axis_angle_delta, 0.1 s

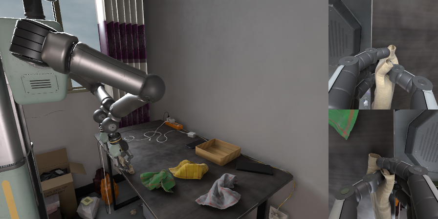R 324 -49 773, 23 3 -97, -97 -11 -23, 0, tips 0 -6 142, 23 -1 142, 0 12 148, -23 3 145. L 306 144 774, 22 2 -98, 97 11 22, 1, tips 0 7 142, 23 1 143, 0 -12 147, -23 -5 145. Base. Camera 146 -873 1255, 43 87 -23, 89 -45 -4

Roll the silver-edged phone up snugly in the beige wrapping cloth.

right position: 0.7 0.0 1.1; rotation: 0.97 0.20 -0.17 0.1; gripper: 0.0; thumb: 0.0 1.2 -0.6; index: 0.0 0.0 0.0; middle: 0.0 -1.5 -0.5; ring: 0.0 -0.4 -0.2
left position: 0.7 0.0 1.1; rotation: 0.20 0.71 0.67 0.3; gripper: 0.0; thumb: 0.0 -1.2 -0.6; index: 0.0 0.2 -0.1; middle: 0.0 1.1 -0.5; ring: 0.0 0.6 -0.3
base: 0.0 0.0 0.0
